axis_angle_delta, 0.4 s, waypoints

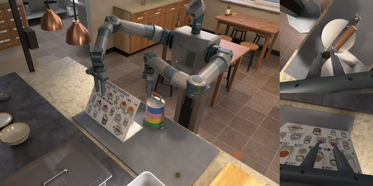R 704 -259 250, 0 0 -100, 1 -100 0, 49. L 473 -41 244, 0 1 -100, 68 74 0, 26. Base. Camera 1393 709 1102, -60 -54 -59, -69 72 4

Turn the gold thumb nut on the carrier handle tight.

right position: 0.0 0.0 0.0
left position: 0.0 0.0 0.0; rotation: -0.05 -0.04 -1.00 0.6; gripper: 4.1
base: 0.0 0.0 0.0
